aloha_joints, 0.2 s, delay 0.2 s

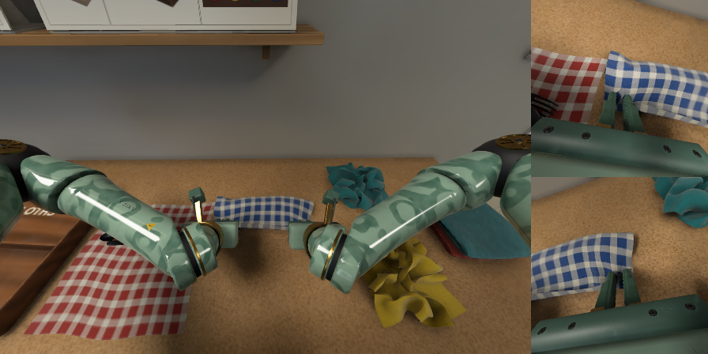R joints 101 28 -117 140 68 -115 159, 431 -104 843, 67 1 -74, -1 -100 -2, 13. L joints 100 30 -116 140 68 -116 156, 435 116 842, 67 1 -74, 0 -100 -1, 13. Torso joints 231. Base. Head 0 46. Camera 194 0 1266, 70 0 -72, 0 -100 0
[1.747, 0.529, -2.020, 2.449, 1.185, -2.018, 2.716, 0.12, 1.767, 0.483, -2.037, 2.446, 1.192, -2.009, 2.780, 0.12, 0.231, 0.000, 0.000, 0.000, 0.001, 0.799]

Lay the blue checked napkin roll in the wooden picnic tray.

[1.749, 0.540, -2.022, 2.458, 1.182, -2.016, 2.712, 0.18, 1.769, 0.495, -2.040, 2.455, 1.194, -2.008, 2.775, 0.18, 0.231, 0.000, 0.000, 0.000, 0.001, 0.798]
